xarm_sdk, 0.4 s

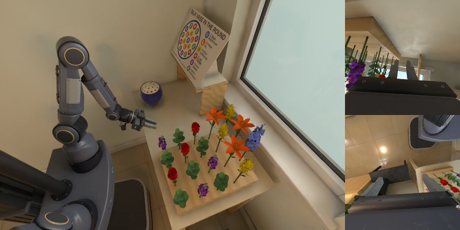R 282 -377 409, 0 0 -100, 0 100 0, 110. L 424 239 86, 80 -15 -57, 12 99 -9, 21. Base. Camera 458 -298 806, 8 63 -77, 98 -20 -6
right.set_servo_cartesian([282.3, -376.7, 408.8, 180.0, -0.1, -180.0])
right.set_gripper_position(850)
left.set_servo_cartesian([423.9, 239.4, 86.4, -171.3, 54.4, -179.8])
left.set_gripper_position(160)
base.move(0.0, 0.0, 0.0)

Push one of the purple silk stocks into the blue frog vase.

left.set_servo_cartesian([411.8, 187.4, 80.2, -174.8, 57.7, -199.0])
base.move(0.0, -0.1, 0.0)
